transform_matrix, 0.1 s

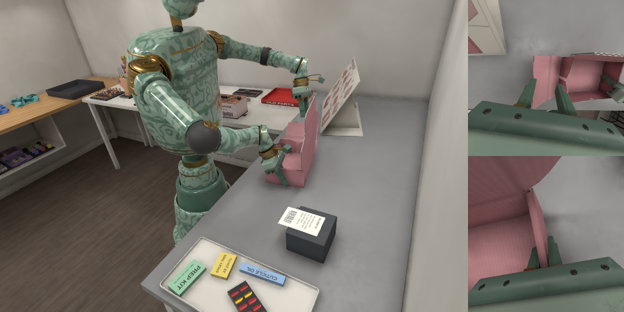R 477 -118 20, 44 -1 -90, -1 -100 1, 9. L 488 213 149, 18 -28 -94, -17 -95 25, 38. Base. Camera 690 -937 671, -39 76 -52, 92 38 -13
right matrix: 0.896 -0.015 0.443 0.477 -0.010 -1.000 -0.012 -0.118 0.443 0.006 -0.896 0.020; gripper: 0.009
left matrix: 0.969 -0.172 0.178 0.488 -0.117 -0.952 -0.284 0.213 0.219 0.255 -0.942 0.149; gripper: 0.038
base: 0.000 0.000 0.000

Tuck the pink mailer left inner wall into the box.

right matrix: 0.891 -0.013 0.453 0.478 -0.007 -1.000 -0.015 -0.119 0.453 0.010 -0.891 0.018; gripper: 0.008
left matrix: 0.978 -0.097 0.182 0.491 -0.019 -0.921 -0.389 0.251 0.206 0.377 -0.903 0.130; gripper: 0.037
